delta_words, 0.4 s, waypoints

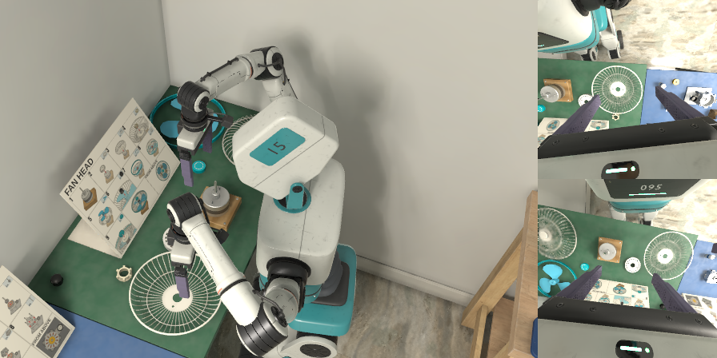R -133 1257 1023, 0 100 0, -33 0 -94, 117. L -131 1301 724, 0 100 0, -16 0 -99, 128. Base. Camera 1622, 4 79 61, 100 -5 0

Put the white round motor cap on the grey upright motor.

R left 71 down 128 near 14 cw 17 L right 0 B500500500
